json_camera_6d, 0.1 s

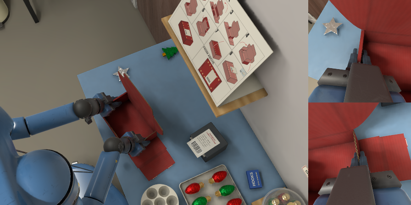R -37 170 1532, 52 1 85, 57 74 -36, 6. L -168 -3 1600, 52 -13 84, 56 79 -23, 17. Base. Camera 1479, -3 -43 -90
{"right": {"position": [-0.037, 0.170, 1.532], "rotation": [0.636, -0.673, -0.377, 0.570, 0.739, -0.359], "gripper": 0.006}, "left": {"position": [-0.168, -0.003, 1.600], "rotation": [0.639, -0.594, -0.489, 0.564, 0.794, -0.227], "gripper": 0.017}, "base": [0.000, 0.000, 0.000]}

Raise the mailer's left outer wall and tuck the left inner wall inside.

{"right": {"position": [-0.037, 0.174, 1.538], "rotation": [0.636, -0.673, -0.377, 0.570, 0.739, -0.359], "gripper": 0.000}, "left": {"position": [-0.169, -0.003, 1.607], "rotation": [0.647, -0.580, -0.496, 0.570, 0.799, -0.191], "gripper": 0.032}, "base": [0.000, 0.000, 0.000]}
